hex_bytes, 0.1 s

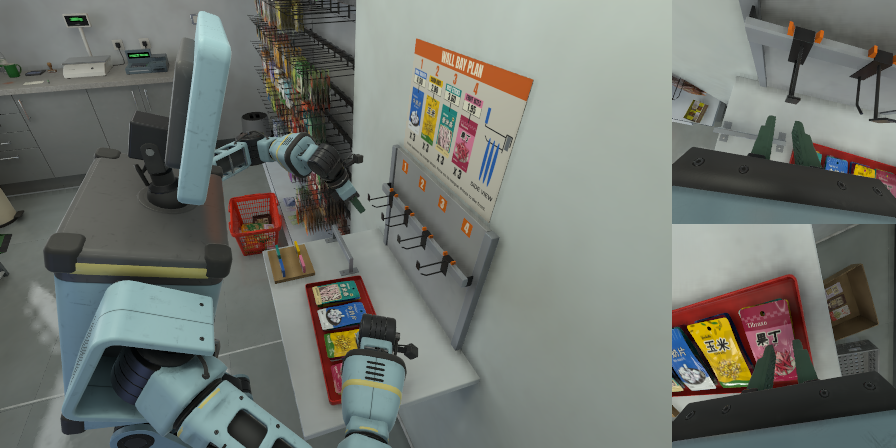R 76 819 487, -3 99 15, 19 15 -97, 25. L 71 623 938, 51 84 17, 30 1 -95, 24. Base. Camera 1674, 0 59 80, 100 0 0

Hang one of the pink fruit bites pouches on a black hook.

80381A83C82A801817C5C800800800800800800C73800800800
